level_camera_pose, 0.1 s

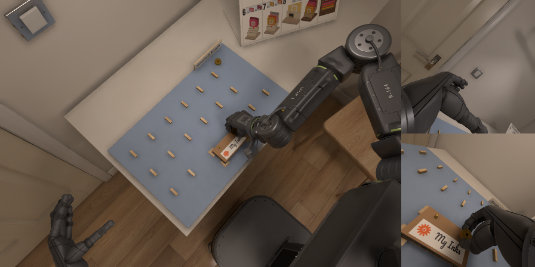R 134 820 296, -1 100 -1, -67 0 74, 16, tips 12 24 104, 20 52 105, 5 54 105, -9 36 47, -18 35 43. L -196 528 28, 46 -1 89, 89 -1 -46, 81, tips 13 10 103, 18 -89 104, 3 -89 105, -11 -90 102, -24 -88 86. Camera 868, 3 94 33, 100 -3 0
R533705324499600499433500574016t500500500i500500500m500500500r500500500l500500500 L451632257546499589589499454081t500500500i500500500m500500500r500500500l500500500

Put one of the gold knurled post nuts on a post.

R533705324500600500436500577002t503518494i499493498m500490496 L451632257546499589589500454081
